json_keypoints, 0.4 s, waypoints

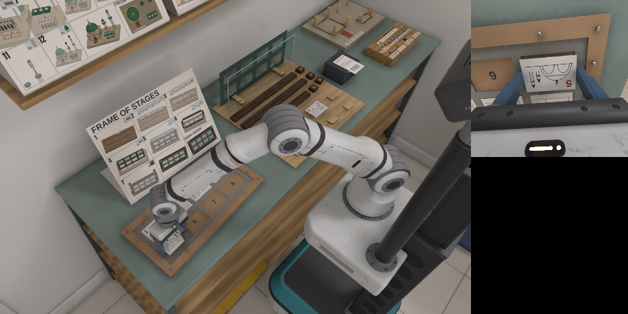R 423 523 37, 0 0 -100, -7 100 0, 81. Base. Camera -80 797 1129, 42 -46 -78, -72 -69 2
{"arm": {"points": [422.7, 522.6, 156.6, 426.4, 472.6, 36.4, 419.0, 573.4, 36.7]}, "base": [0.0, 0.0, 0.000]}

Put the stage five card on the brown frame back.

{"arm": {"points": [423.1, 521.6, 143.3, 427.0, 474.6, 23.1, 419.2, 569.5, 23.4]}, "base": [-0.1, 0.0, 0.000]}
